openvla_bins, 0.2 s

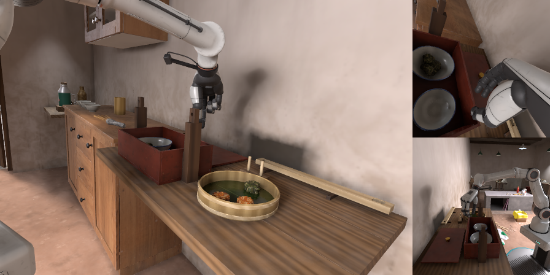R -27 -47 835, -5 97 23, 2 -23 97, 35, tips 21 38 177, 34 94 178, 9 94 178, -14 57 94, -30 55 85. Base. Camera 307, 8 -97 -22

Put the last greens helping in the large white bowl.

153 138 107 130 102 123 65 128 128 128 128 128 128 128 128 128 128 128 128 128 128 128 128 128 128
